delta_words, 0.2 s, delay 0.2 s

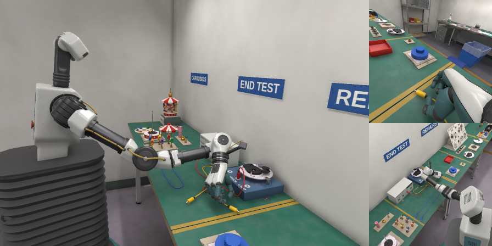R 164 455 669, 34 89 -29, -64 0 -77, 12, tips 17 28 106, 17 66 108, 6 43 74, -10 40 66, -22 39 60. Base. Camera 1281, 1 25 97, 100 -3 0

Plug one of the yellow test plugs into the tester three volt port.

R right 5 down 4 near 5 cw 1 open 1t500500499i500500500m500500501r500500500l501500500 B500500500
